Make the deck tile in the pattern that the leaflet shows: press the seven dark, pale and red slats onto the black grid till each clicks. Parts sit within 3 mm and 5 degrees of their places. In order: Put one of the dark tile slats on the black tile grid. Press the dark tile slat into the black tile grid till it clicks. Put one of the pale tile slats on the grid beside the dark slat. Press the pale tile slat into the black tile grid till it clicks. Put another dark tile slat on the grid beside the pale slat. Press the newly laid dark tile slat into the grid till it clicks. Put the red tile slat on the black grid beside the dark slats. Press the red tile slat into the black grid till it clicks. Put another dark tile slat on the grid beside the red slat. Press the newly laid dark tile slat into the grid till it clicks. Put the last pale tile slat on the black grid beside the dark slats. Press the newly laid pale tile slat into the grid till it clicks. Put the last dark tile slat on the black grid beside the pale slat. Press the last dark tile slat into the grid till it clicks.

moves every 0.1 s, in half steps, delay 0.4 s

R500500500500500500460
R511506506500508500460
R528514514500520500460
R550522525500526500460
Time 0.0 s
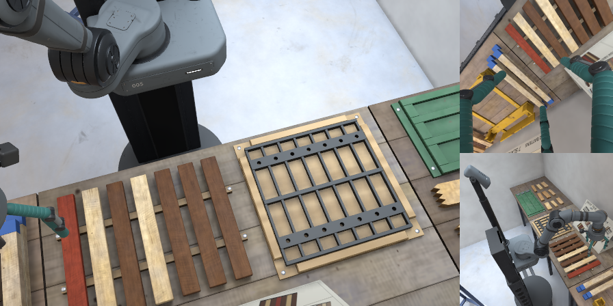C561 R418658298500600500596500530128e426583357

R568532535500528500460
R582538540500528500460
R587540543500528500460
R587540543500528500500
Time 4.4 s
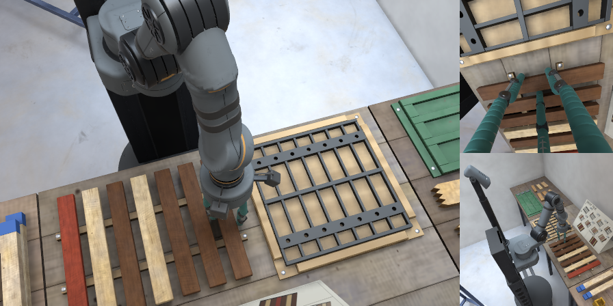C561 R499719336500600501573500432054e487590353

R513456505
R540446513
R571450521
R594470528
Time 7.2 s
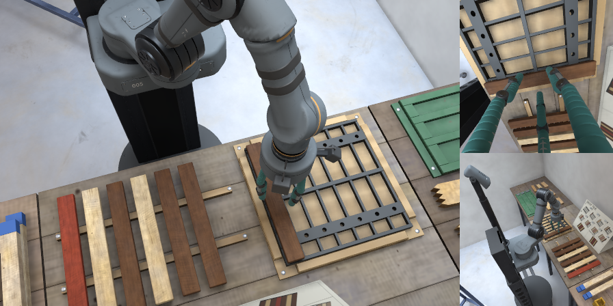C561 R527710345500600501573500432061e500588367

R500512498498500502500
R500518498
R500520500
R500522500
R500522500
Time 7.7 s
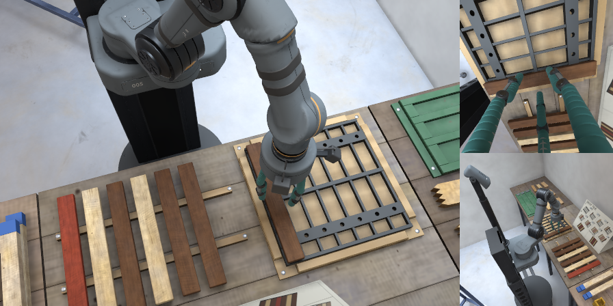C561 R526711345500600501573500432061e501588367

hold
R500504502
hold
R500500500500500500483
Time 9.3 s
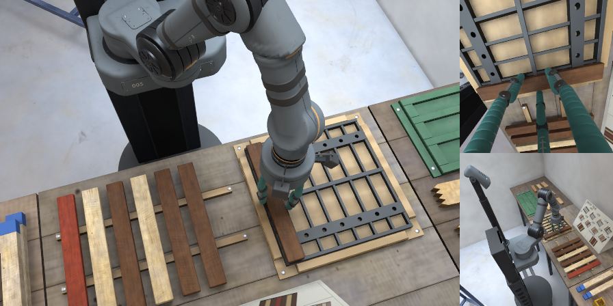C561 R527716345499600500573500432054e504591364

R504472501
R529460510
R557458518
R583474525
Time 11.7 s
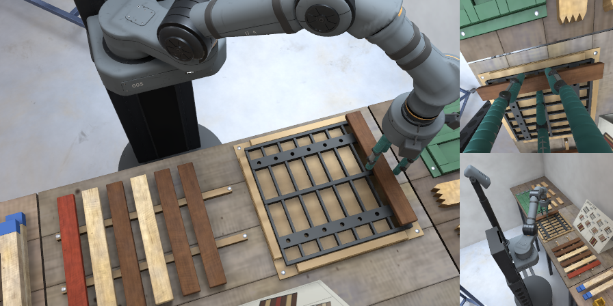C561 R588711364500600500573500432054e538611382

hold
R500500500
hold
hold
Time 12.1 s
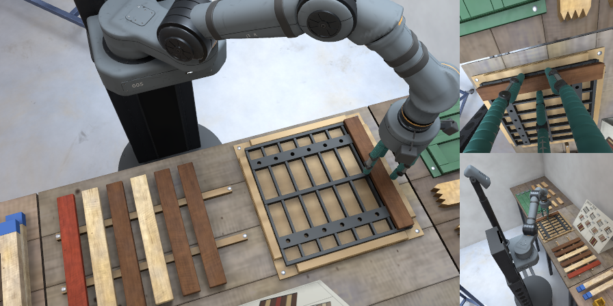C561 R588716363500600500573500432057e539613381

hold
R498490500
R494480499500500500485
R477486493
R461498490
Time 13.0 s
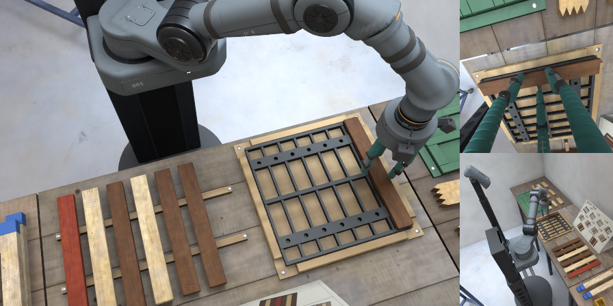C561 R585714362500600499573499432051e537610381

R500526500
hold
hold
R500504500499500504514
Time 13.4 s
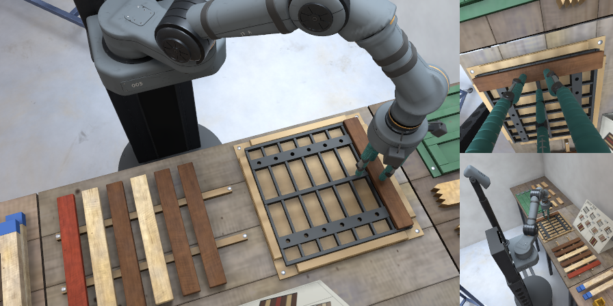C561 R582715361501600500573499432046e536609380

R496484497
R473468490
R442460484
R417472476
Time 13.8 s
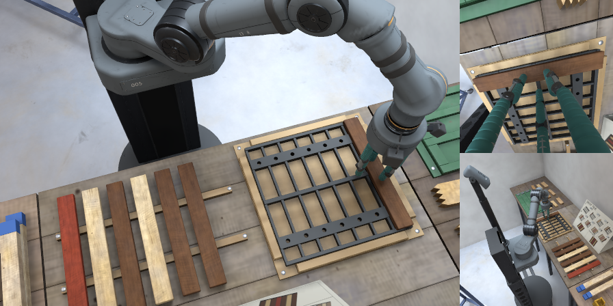C561 R582715362502600500573499432046e536609379

R404488470
R398498468
R398500468
R398500468
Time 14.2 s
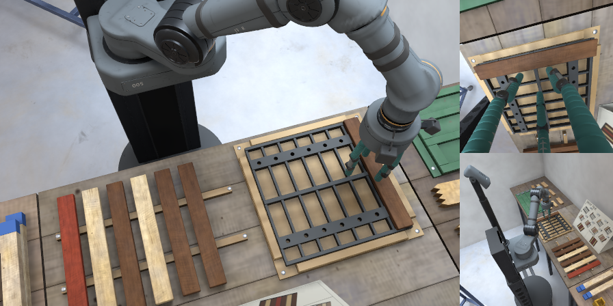C561 R574709359501600500573499432060e531603379

R400500469
R400500469
R400500469
R400500471
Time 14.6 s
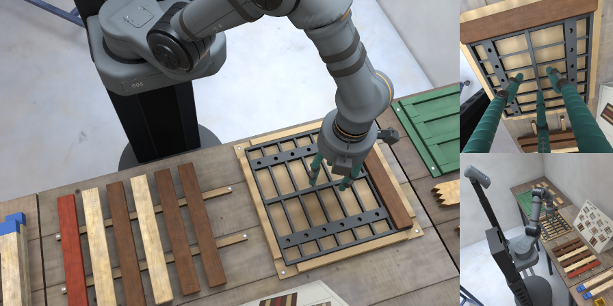C561 R552709352501600500573499432060e517594374

R398500470
R398500468
R400500469
R400502469
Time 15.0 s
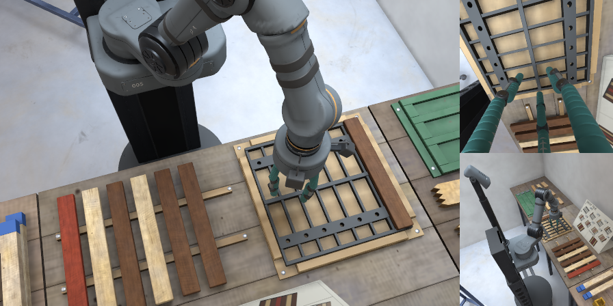C561 R530709346501600500573499432060e504588369

R400502469
R398500470
R398500468
R398500468
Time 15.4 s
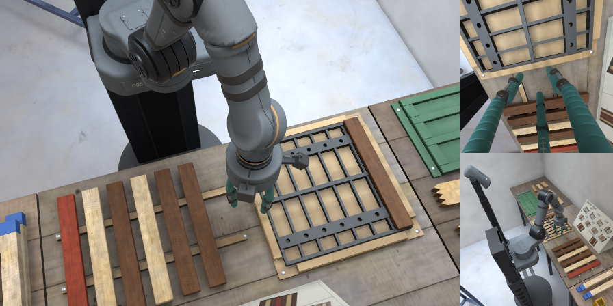C561 R508709339501600500573499432060e490585364

R400500469
R402502471
R406504472
R419508475
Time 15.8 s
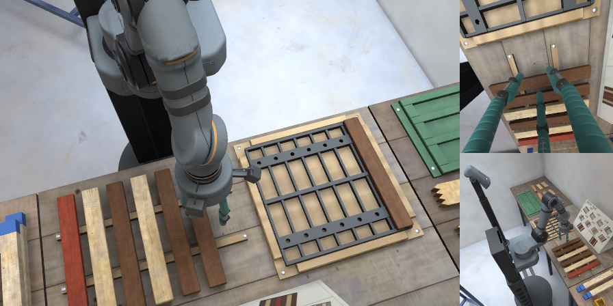C561 R486709332501600500573499432060e475583359

R437514481
R462522488
R483522494
R496514499
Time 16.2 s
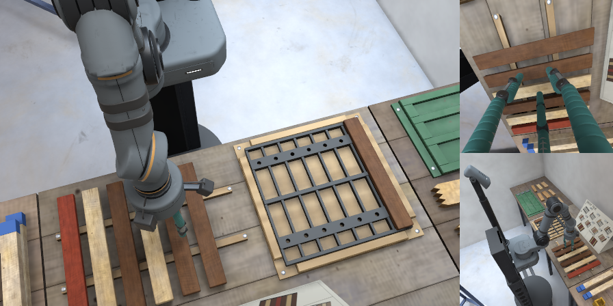C561 R466709326501600500573499432060e460583354

hold
hold
hold
R498510498
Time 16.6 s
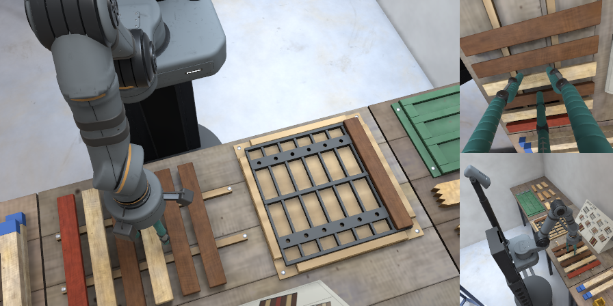C561 R458713324500600500573500432060e455586349

R499520496
R498526498
R500522498
R500512500
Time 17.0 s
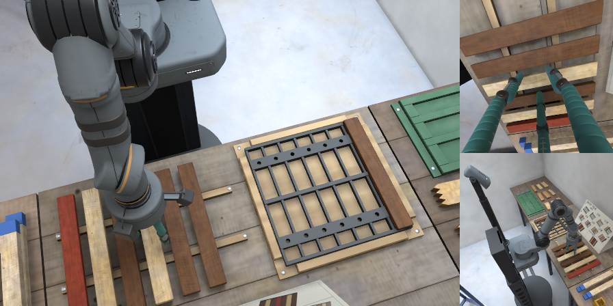C561 R458714324500600500573500432060e455586348

R500504500
hold
R500500500500500502483
hold
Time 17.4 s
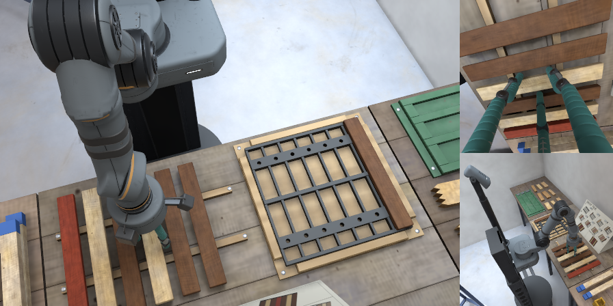C561 R458719323500600500573500432060e455589344

R502500500500500500500
hold
hold
hold
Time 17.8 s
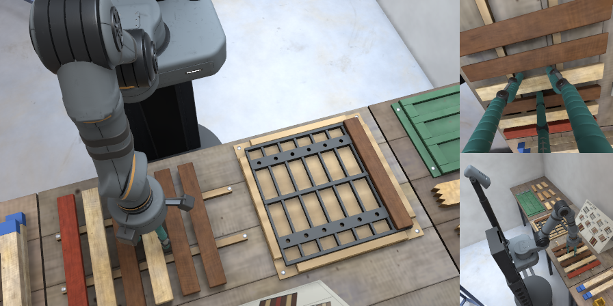C561 R458719323499600500573500432058e456589343

hold
hold
hold
hold
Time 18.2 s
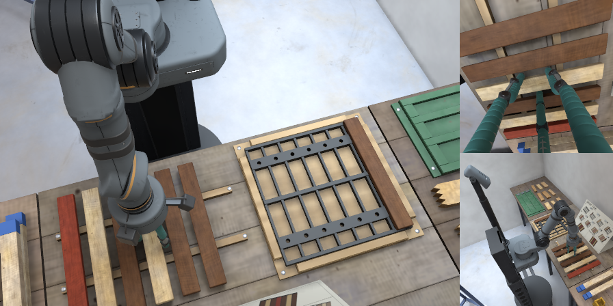C561 R458719323500600500573500432054e456589343

R502478502
R511456504
R538448512
R567454520
R590472527
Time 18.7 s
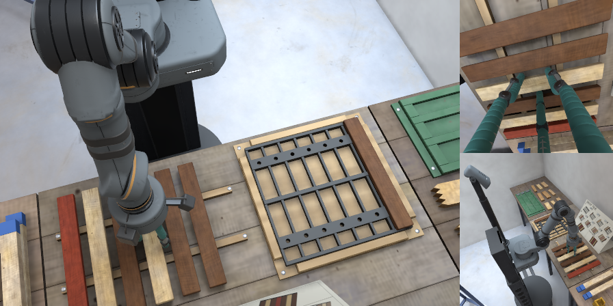C561 R458719323500600500573500432054e456589343

R602490532
R606498532
R606500532
R604500532
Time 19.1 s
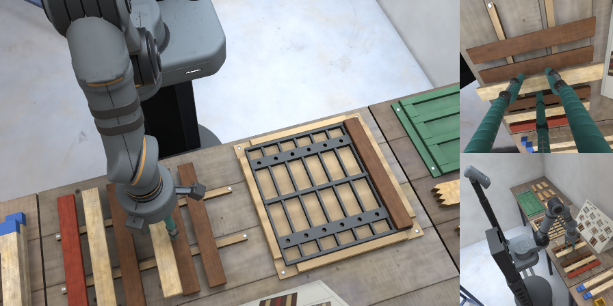C561 R466709326500600500573500432054e460583354

R606500532
R606498532
R606498532
R604500532500500498500
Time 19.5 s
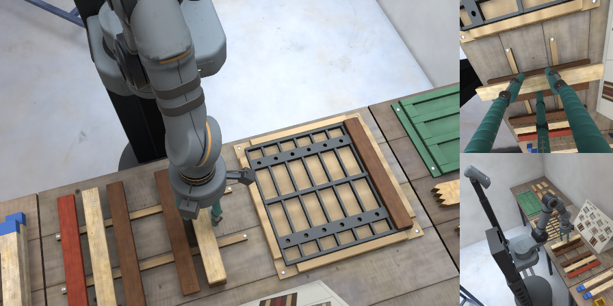C561 R488708333499600500573501432054e475583360

R604500532
R606500532
R606498532
R606498532
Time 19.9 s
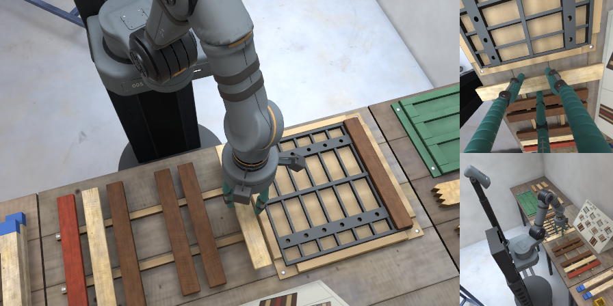C561 R511708340499600500573501432054e490585365

R604500532
R604500532
R604500532
R604500532
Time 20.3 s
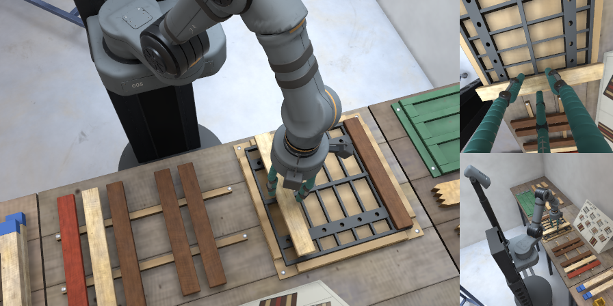C561 R534708347499600500573501432054e505588370

R600502531
R586506526
R567512520
R541520511
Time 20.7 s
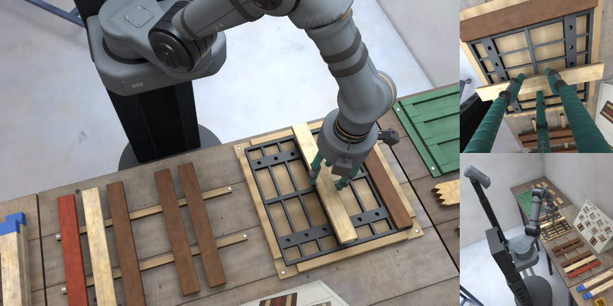C561 R557708354499600500573501432054e519595375

R520522504
R506514499
R500504500500500498500
hold
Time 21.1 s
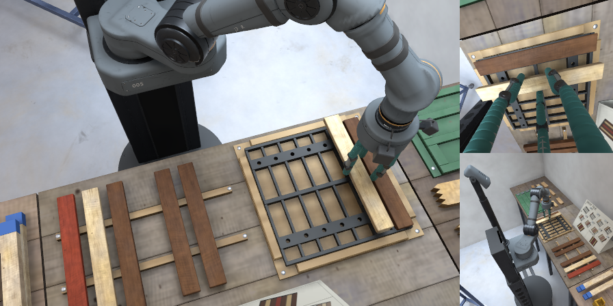C561 R575709360499600500573501432054e531603379

R500498500
hold
R498504498
R499508496
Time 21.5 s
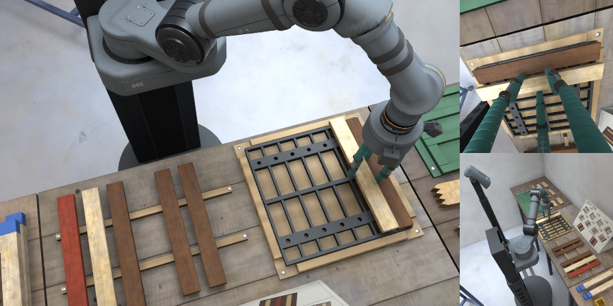C561 R578713360500600500573500432054e533606379

R498510498
R500512498500500500510
R500510500498500500507
hold
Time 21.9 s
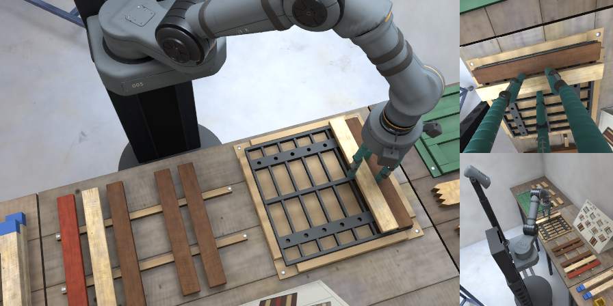C561 R578713360500600500573500432054e533606379

R500500502500500500500
hold
hold
R498494500
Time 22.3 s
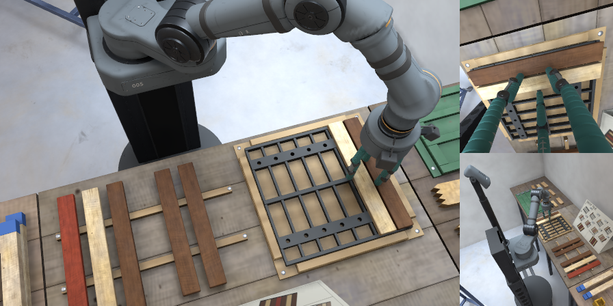C561 R578715360500600500573500432061e534607379

R492486498500500500485
R477490495
R463500490
R473508492
R491514496
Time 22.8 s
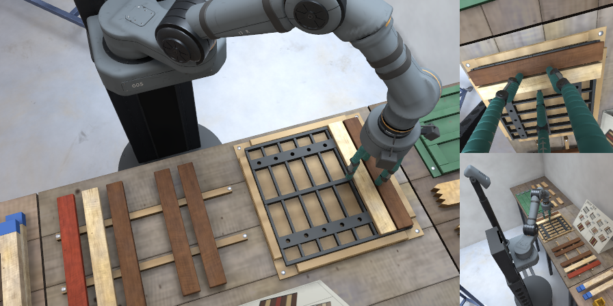C561 R578715360500600500573500432061e533606379

R500522500
R500524500
R500526500
hold
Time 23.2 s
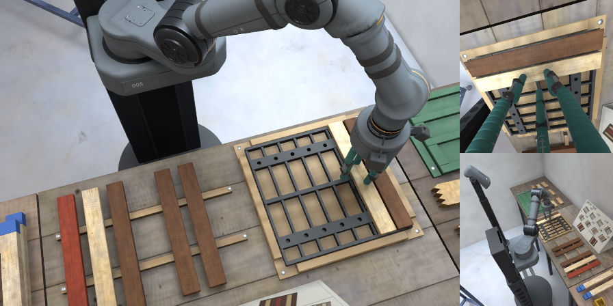C561 R572714358500600500573500432046e530603378

hold
R500504500499500504514
R496486499
R471468490
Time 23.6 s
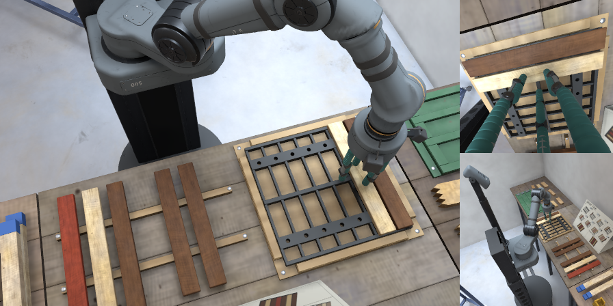C561 R572715358502600500573499432046e530604377

R438460483
R412472473
R397490466
R393498465
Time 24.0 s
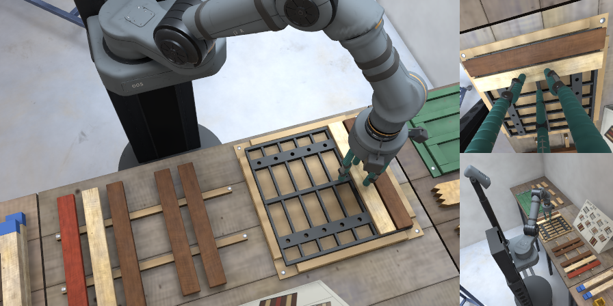C561 R572715358500600500573500432053e530603377

R392498467
R392500469
R392502467
R392500467
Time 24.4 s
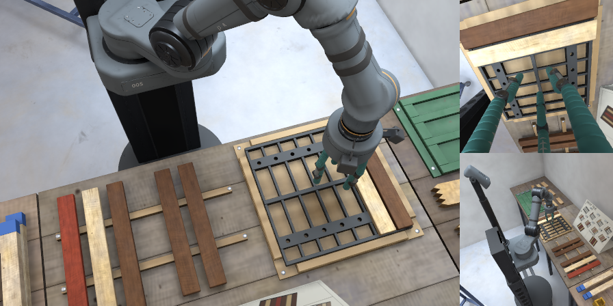C561 R554709353501600500573499432060e517594375

R392500467
R392500467
R392500467
R394502468e428492471
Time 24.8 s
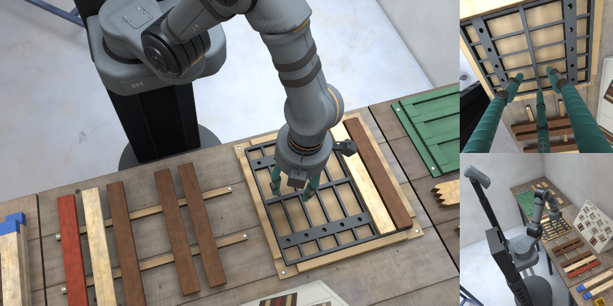C561 R531709346501600500573499432060e503588369

R398504468
R408508471
R427514479
R456522487
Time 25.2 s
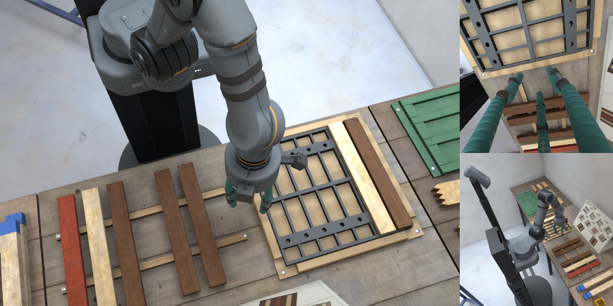C561 R508709339501600500573499432060e488585364

R481524494
R494514499
R498504500
R500500500
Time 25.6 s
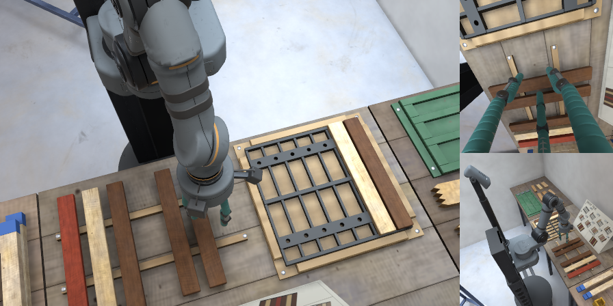C561 R488710333501600500573500432060e475584357

hold
hold
R500510500
R500520500
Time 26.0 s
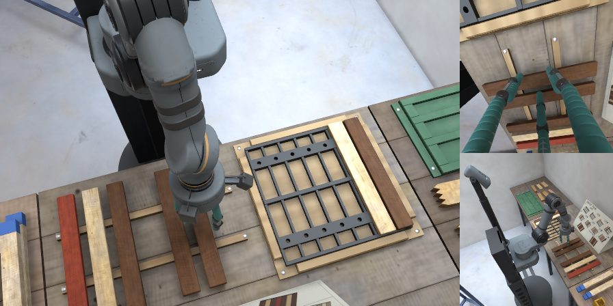C561 R485714332500600500573500432060e475586354

R500524498
R500522500
R500512500
R500504500
